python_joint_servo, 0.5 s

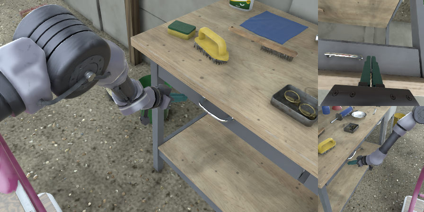R joints -98 79 18 73 -162 45 134, 15 741 808, 0 87 -50, -100 0 0, 3. Camera 521 214 1476, -55 46 -70, 64 77 0
arm.servo_j([-1.705, 1.377, 0.309, 1.277, -2.824, 0.787, 2.340])
arm.gripper.move(0.003)

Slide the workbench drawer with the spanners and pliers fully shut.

arm.servo_j([-1.827, 1.246, 0.122, 1.490, -2.867, 0.826, 2.588])
arm.gripper.move(0.080)
